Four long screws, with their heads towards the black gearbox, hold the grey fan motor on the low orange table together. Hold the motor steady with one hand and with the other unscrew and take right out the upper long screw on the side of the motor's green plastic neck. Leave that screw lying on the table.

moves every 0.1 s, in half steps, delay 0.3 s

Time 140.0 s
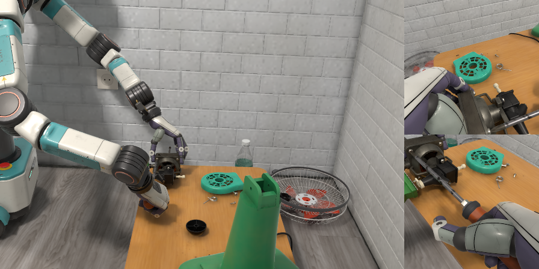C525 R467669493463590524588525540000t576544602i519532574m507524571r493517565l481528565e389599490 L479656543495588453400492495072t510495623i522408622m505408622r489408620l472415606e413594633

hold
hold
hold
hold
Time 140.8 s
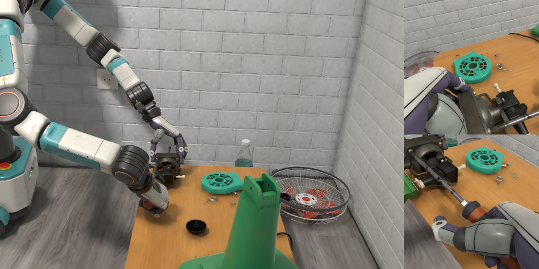C525 R467669493463590524588525540000t576544602i519532574m507524571r493517565l481528565e389599490 L479656543495588453400492495072t510495623i522408622m505408622r489408620l472415606e413594633

Li499533499r500507500
hold
hold
R500500502
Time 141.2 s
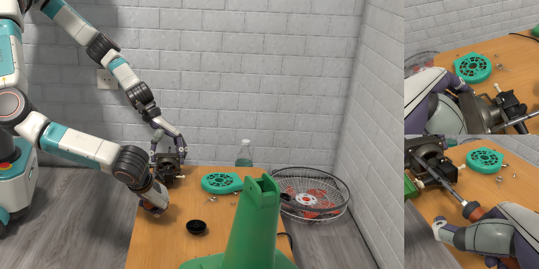C525 R467669493463590524588525540000t576544602i519532574m507524571r493517565l481528565e389599490 L479656543495588453400492495072t510495623i522408622m505408622r489408620l472415606e413594633

R502500504
R502500506
R500498508
R500500508
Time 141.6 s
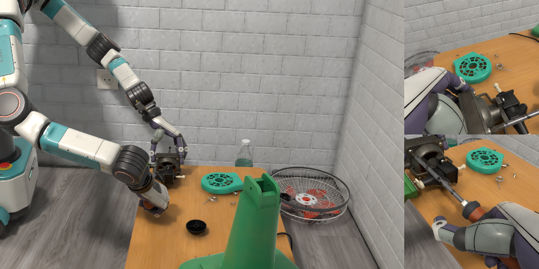C525 R467669494463590524588525540000t576544602i519532574m507524571r493517565l481528565e389599490 L479656543495588453400492495072t510495623i523408622m505408622r490408619l472415606e413594633

R502500508
hold
Ri501500499l501501499
Ri501499499l500502499
